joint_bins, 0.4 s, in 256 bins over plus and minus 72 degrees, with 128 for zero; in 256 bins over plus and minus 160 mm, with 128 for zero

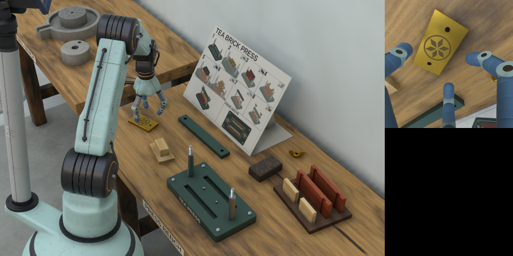R joints -23 34 91 -6 46 32, 480 209 850, -1 -1 -100, 100 -10 -1, 73, tips 0 -62 146, 31 17 147, -31 17 147. Torso joints 227. Base. Camera -746 -792 2060, 64 43 -63, 55 -84 -1

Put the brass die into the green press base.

127 129 128 128 127 129 128 128 128 128 128 128 128 128 128 128 128 128 128 128
